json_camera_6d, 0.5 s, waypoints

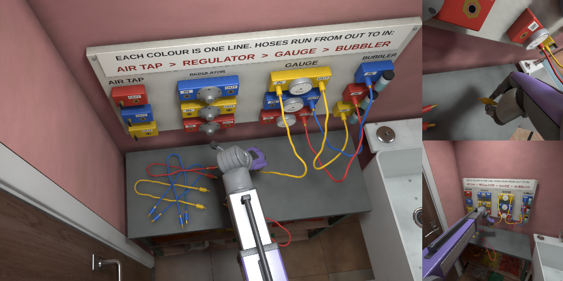R 118 86 1220, -6 51 86, 77 -53 37, 0, tips 15 39 121, 16 62 122, 7 33 70, -8 29 64, -17 31 56. Base. Camera 1277, 0 -40 -92
{"arm": {"position": [0.118, 0.086, 1.220], "rotation": [-0.641, -0.682, 0.353, 0.765, -0.528, 0.368], "gripper": 0.000, "thumb": [0.015, 0.039, 0.121], "index": [0.016, 0.062, 0.122], "middle": [0.007, 0.033, 0.070], "ring": [-0.008, 0.029, 0.064], "little": [-0.017, 0.031, 0.056]}, "base": [0.000, 0.000, 0.000]}

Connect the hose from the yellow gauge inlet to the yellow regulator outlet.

{"arm": {"position": [0.094, 0.073, 1.202], "rotation": [-0.255, -0.958, 0.128, 0.836, -0.152, 0.527], "gripper": 0.000, "thumb": [0.019, 0.065, 0.108], "index": [0.021, 0.035, 0.112], "middle": [0.007, 0.033, 0.070], "ring": [-0.008, 0.029, 0.063], "little": [-0.017, 0.031, 0.057]}, "base": [0.000, 0.000, 0.000]}
